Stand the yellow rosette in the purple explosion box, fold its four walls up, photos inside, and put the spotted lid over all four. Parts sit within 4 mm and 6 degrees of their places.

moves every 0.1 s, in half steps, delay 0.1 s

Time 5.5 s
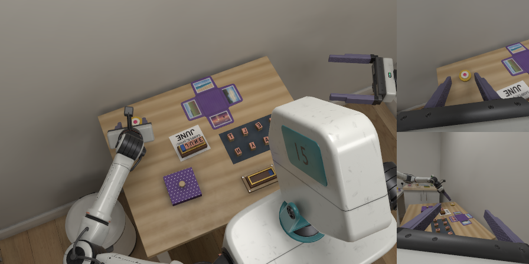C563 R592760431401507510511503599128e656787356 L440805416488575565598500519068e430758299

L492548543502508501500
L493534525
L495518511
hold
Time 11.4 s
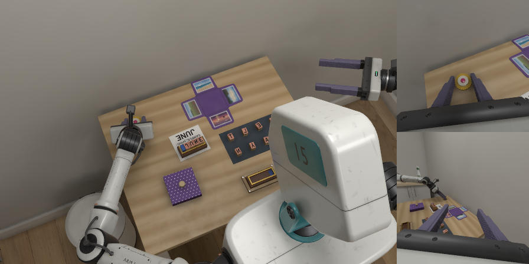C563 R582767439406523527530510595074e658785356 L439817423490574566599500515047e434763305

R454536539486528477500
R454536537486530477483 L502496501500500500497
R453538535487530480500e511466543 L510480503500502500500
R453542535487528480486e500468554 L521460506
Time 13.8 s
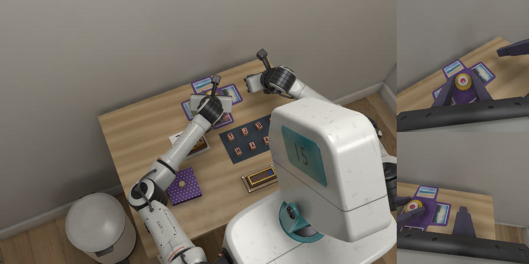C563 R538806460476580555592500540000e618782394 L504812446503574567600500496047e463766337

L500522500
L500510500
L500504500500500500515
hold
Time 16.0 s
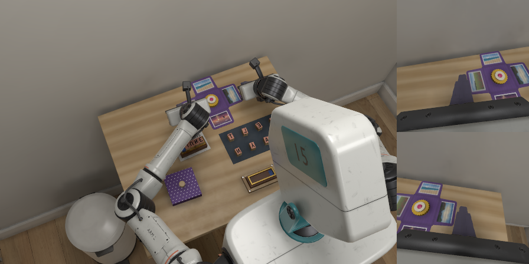C563 R533815458476580555592500540000e617782394 L476813433476580555592500540000e455766330

R500516500 L502524501500500500500
R500514500 L502518501
R500508500 L500512500
hold
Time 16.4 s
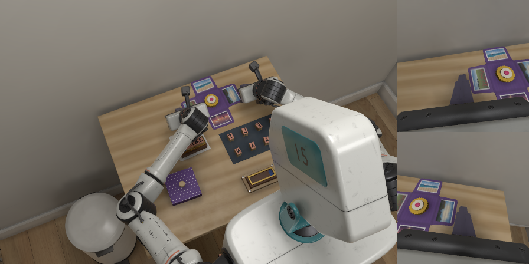C563 R533817458475579556592500540000e618782393 L476818432476580555592500540000e455768330

hold
R495506496 L506504502
R491502495 L510502503
R485502494 L513502506
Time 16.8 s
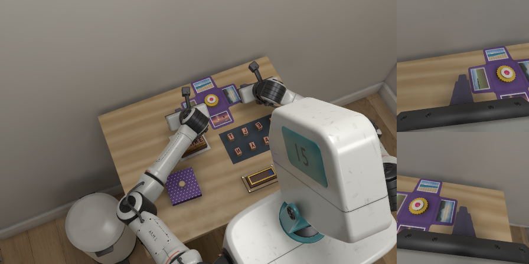C563 R533817457476580556592500540000e617782394 L476818432475580555591500540000e456768330

R485502494e494492507 L515502506
R487502494e499486510 L513500506
R490502497e499488510 L509500505
R494500498 L504498501
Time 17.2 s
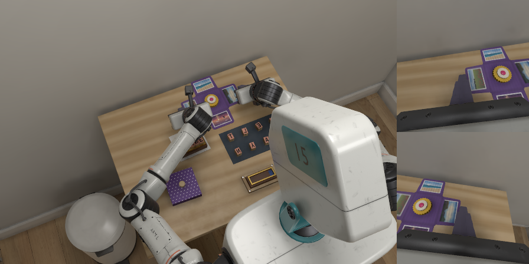C563 R531817457476580556592500540000e616780395 L478818433475580555591500540000e457768331

R495496496 L506494502
R495490496 L505488504
R494484498 L507484504
R492480498 L508482502
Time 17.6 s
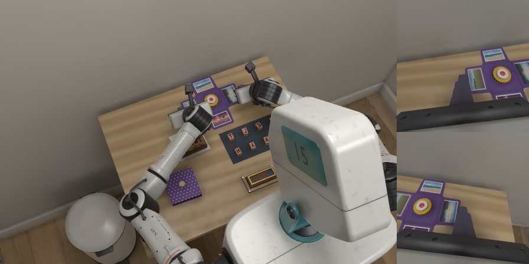C563 R531816456476580556592499540000e616780396 L478816433475580555591501541000e457767332

R493480496 L510480503
R491478495 L511478505
R489480495 L511480505
R494494498 L506494502
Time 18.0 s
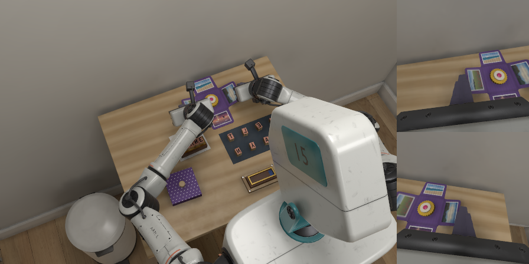C563 R530811456476580556592499540000e615779397 L479812434475580555591501541000e457765333

R502510501 L498508499
R508520502 L495518496
R510522503 L493520496
R509520505 L491520495
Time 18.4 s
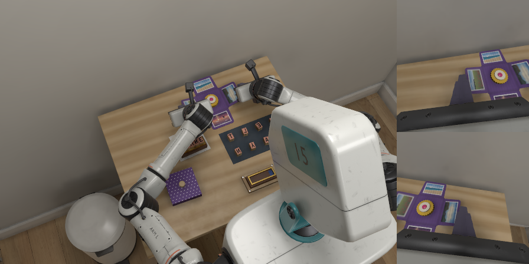C563 R531815456476580555592500540000e617779396 L478815433476580555592500540000e457767332

R511516505 L488518497
R507510504 L492512498
hold
R500500500
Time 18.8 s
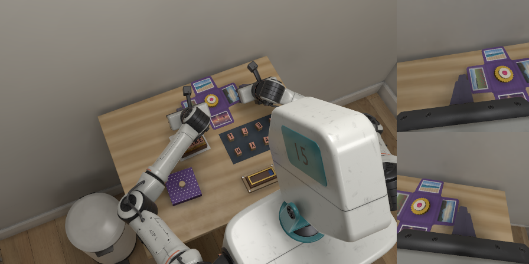C563 R532817457476580555592500540000e618780395 L477817433476580555592500540000e456768331

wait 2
R497500497 L502500501
R493500496 L506500502
R491500495 L507500504
R492500498 L507500504501500498500
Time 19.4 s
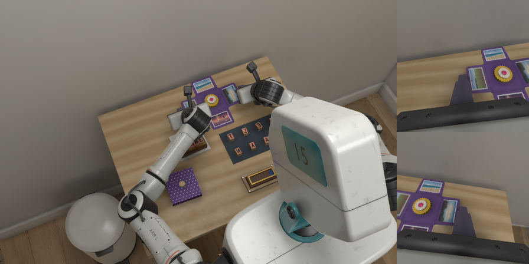C563 R531817456476580555592500540000e617780395 L478817433476580555592500540000e457768331

R496498499496498505500 L506496502502504494500
R496492499494494513500 L506492502506506487500
R494486498492490521500 L505486504510510480500
R492482498491486526500 L505482504511514474500e464500465
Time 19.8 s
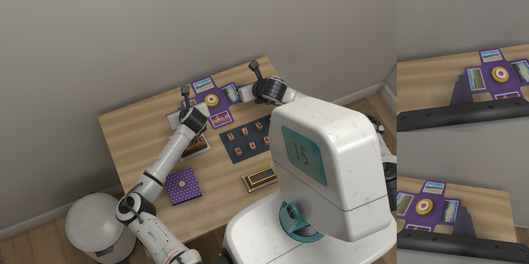C563 R530815456466579551589510544000e621780395 L479816434485579559593490536000e453768328

R490480497490486528500 L509478505514514473500e465500463
R489478495492488529500 L513478506515512475500
R485478494492488529500 L515478506515512475500
R481478493492486529500 L518478509515514475500
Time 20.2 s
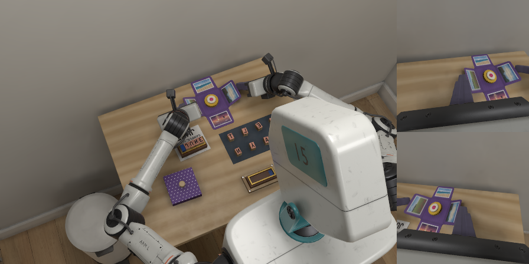C563 R528811455445573541580532551000e629779393 L481811435507573568592468524000e447769320

R475482491494488528500 L520480512515512475500
R475486491495490526500 L522484512515510477500
R474488491495490524500 L526488511514510481500
R474492491497492520500 L528492512513508485500
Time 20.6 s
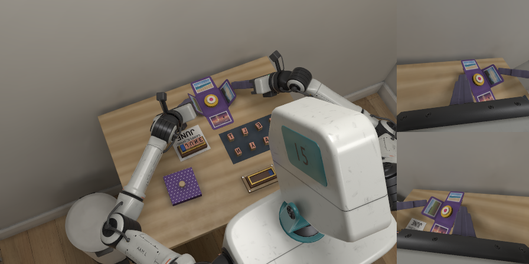C563 R522807453428562532567549556000e632780390 L486807437525562574586451512000e446772316

R474494491 L526496511507504491500
R474498489 L526498511503500497500
R474502489500500500500 L526502511
R476506489 L525508509500500500500
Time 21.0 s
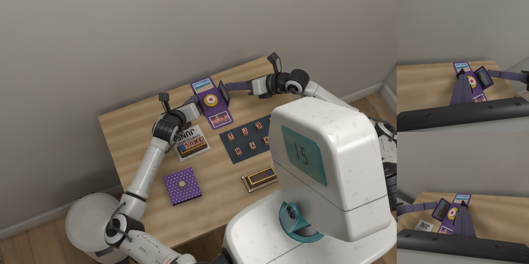C563 R517807451425559531564552556000e629782390 L492806440528558576584447509000e449774318

R479508492 L521510508
R481510493 L519510507
R485510494 L517512507
R487510494 L513512506
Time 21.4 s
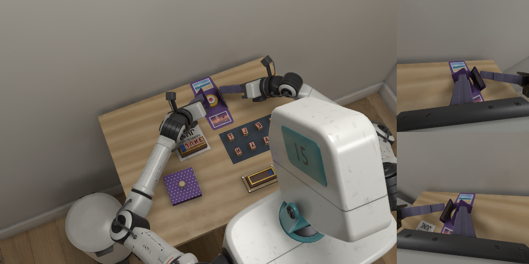C563 R513808449425559531564552556000e626784390 L496809442528558576585447509000e451775320

R489510495 L511510505
R493510496 L507506504
L503504503
R500502500 L499500502
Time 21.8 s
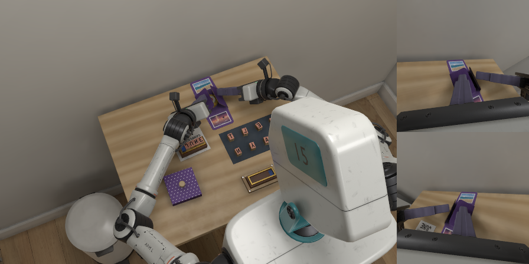C563 R511810448425559531564552556000e625785389 L498810442528558576585447509000e453776321

R505498504 L494496498
R511494505 L487492494
R517490507 L481492493
R521490508 L479490492
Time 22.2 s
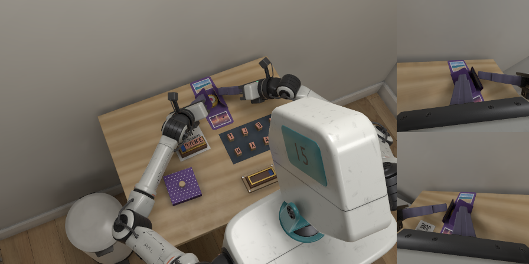C563 R513809449425559531564552556000e626784389 L495809441528558576585447509000e451775320

R524492511 L478492490
R526494511 L476496489
R524500511 L474500489
R524504511 L474504489
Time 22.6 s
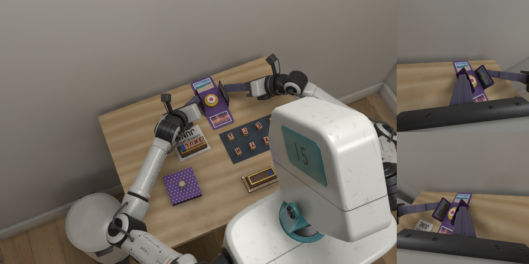C563 R518808452425559531564552556000e630782390 L490808439528558576585447509000e448774317

R526508511 L476508489
R526512511 L475512491
R524514511 L475514491
R520516510 L478516490
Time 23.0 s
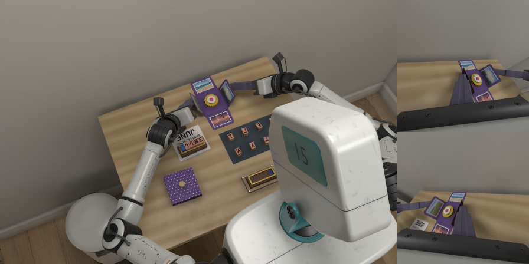C563 R524810454425559531564552556000e634781389 L485810437529558576585447509000e446774313

R520510510 L480508490
R521500508 L481500493
R513496506 L488498497
L496500499
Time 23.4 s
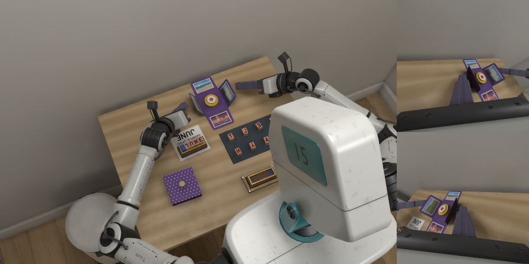C563 R528811456425559531564552556000e636780388 L481811435529558576584447509000e444774311

hold
hold
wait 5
R498480499501506496500 L491490489497498503500
R496458499501512488510 L481478478496498507500
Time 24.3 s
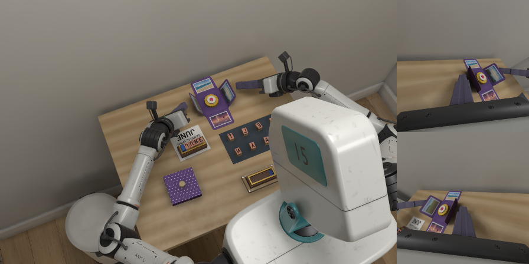C563 R528811456426559531565552556000e636780388 L481811435528559576585448509000e444773310

R490446497501518482509 L470466467493496509500e472472482
R483448495502522478526 L463462461491494510500
R474466491503526476500 L469466469493494509500
R466484488503528476536 L479478478496496507500
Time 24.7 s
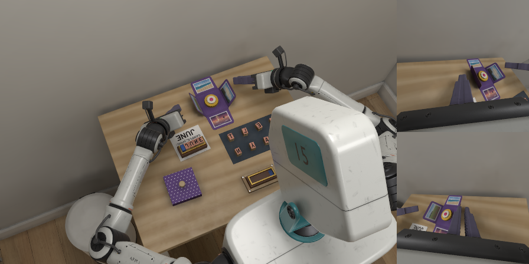C563 R525800455440568542579541546010e627778395 L474804428521564574588454515000e438768306

R460496487503526476500 L491490489
R461500485503526474536
R459502482503526474500e402482523
R460502480503526476521e404468523
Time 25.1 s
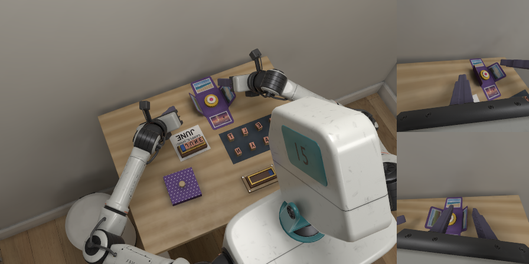C563 R516799452463576553592524530067e606776399 L472802425519566573589456516000e437767305

R462500481503526476500e403458519
R462502481503526476522e404454510
R466516482504522478500e416462502
R473534486502516484511e437474497
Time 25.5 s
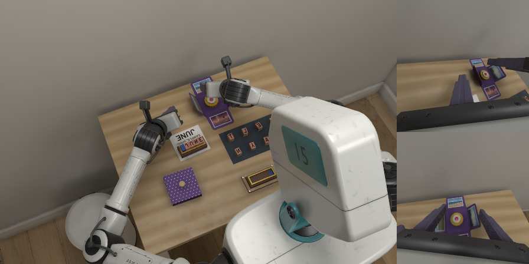C563 R508799447489579560599506511109e585767402 L473801426519566573588456516000e437767305

R486544492500508492500e471486498
R497546497501502498503e498494501
R502540501e507498504
R500530500e509498505
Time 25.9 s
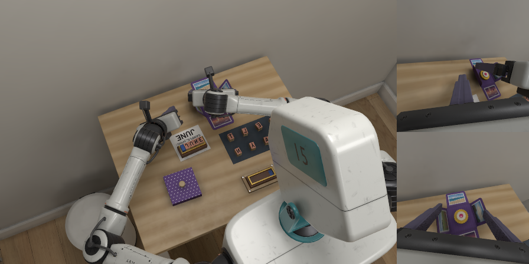C563 R505809446497578562600500505122e582765402 L473801426519566573588456516000e437767305

R498516499499492502500e514494508
R498506499498484499500e523488513
R498500499498474499500e536484518
R498500499500466500500e547476524
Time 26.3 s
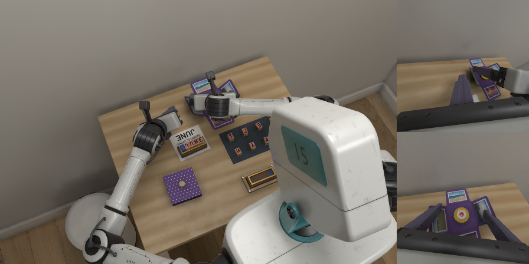C563 R505812446492579561599500513122e587763404 L473802426519566573588456516000e437767305

R498500499500462500500
R498500499500462500500
R496500499500464500500
R496500499498464499500
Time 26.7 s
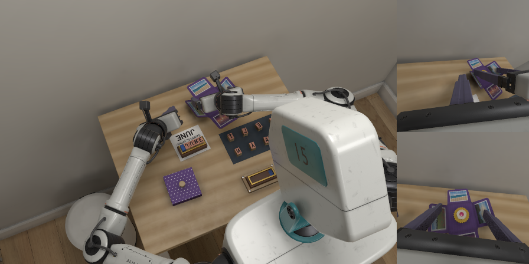C563 R504812446475578557592499540122e597760408 L473802426519566573588456516000e437767305

R496500499498464499500
R496500499499464502500
R499500498499464502500
R499500498500464500500
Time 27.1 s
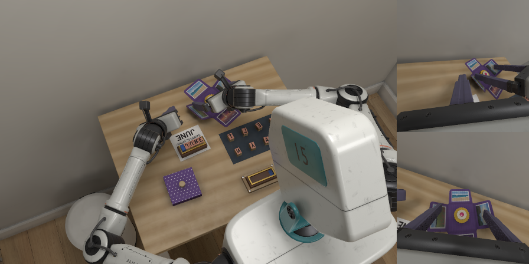C563 R504812446461579548577500564122e606758409 L473802425519566573588456516000e437767305

R496500499500464500500
R498502499500464500500
R499502498500462500500
R499500498500462500500
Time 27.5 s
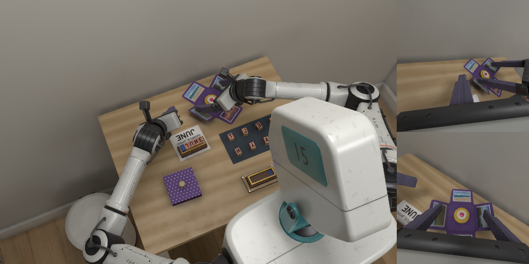C563 R503812445449579535557500582122e612756409 L473802425519566573588456516000e437767305

R499500498500464500500
R499500498500464500500
R501500498500464500500
R501500498500464500500
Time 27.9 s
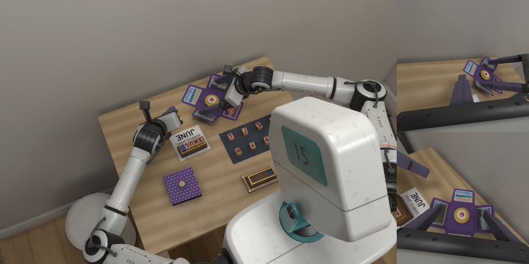C563 R503812444441579520532500595122e614754410 L473802425519566573588456516000e437767305

R499500498500462500500
R499500496500462500500
R499500496501464498500
R499502496501464498500
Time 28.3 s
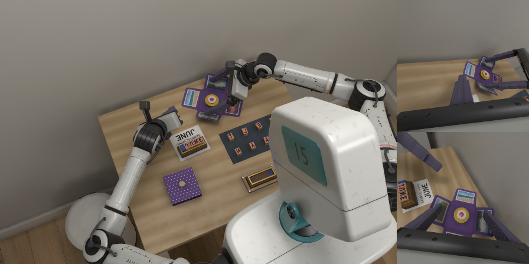C563 R503812444438579503505500600122e612754410 L473802426519566573588456516000e437767305

R499500498500462500500
R501500496500464500500
R501500498502470501500
R501500498502478501500
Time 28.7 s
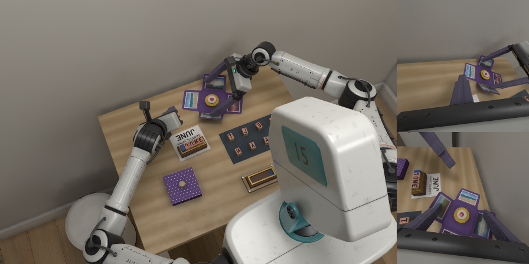C563 R503812443440579486478500597122e604755410 L473802426519566573588456516000e437767305

hold
R500500500500498500500
hold
hold
